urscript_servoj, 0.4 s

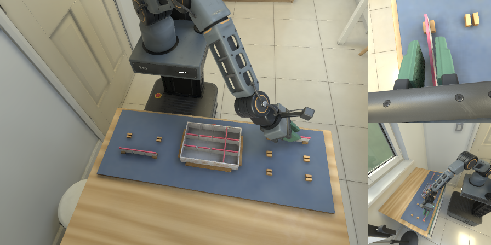R joints -47 52 82 -101 -33 -111, 416 534 52, -3 75 -66, 100 5 1, 18. Torso joints 419. Base. Camera 809 346 684, -50 -20 -84, -23 97 -9
servoj([-0.8275, 0.9081, 1.4393, -1.7627, -0.5690, -1.9372])
rq_move(207)
set_torso([0.419])
set_base([0.000, 0.000, 0.0000])

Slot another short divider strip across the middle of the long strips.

servoj([-0.8260, 0.9153, 1.4382, -1.7534, -0.5680, -1.9489])
rq_move(255)
